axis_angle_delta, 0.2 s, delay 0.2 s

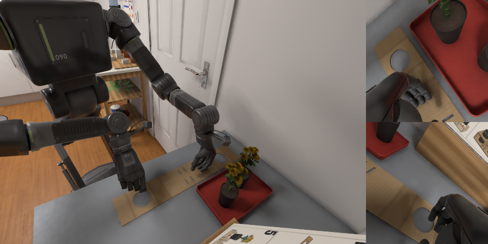R 451 -44 815, 0 0 -100, 96 -26 0, 20, tips 16 22 106, 17 71 108, 6 43 74, -10 40 66, -22 39 60. L 557 162 809, -10 -54 -84, -24 -80 55, 36, tips 15 -21 124, 21 -72 125, 4 -73 125, -12 -73 122, -28 -75 109. Base. Camera 775 -229 1339, -51 64 -58, 75 66 6

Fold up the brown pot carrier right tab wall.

right position: -0.3 -0.9 0.1; gripper: 2.0; thumb: 0.0 0.0 0.0; index: 0.0 0.0 0.0; middle: 0.0 0.0 0.0; ring: 0.0 0.0 0.0; little: 0.0 0.0 0.0
left position: -0.3 -0.9 -0.7; gripper: 3.7; thumb: 0.0 0.0 0.0; index: 0.0 0.0 0.0; middle: 0.0 0.0 0.1; ring: 0.0 0.0 0.0; little: 0.0 0.0 0.0
base: 0.0 0.0 0.0
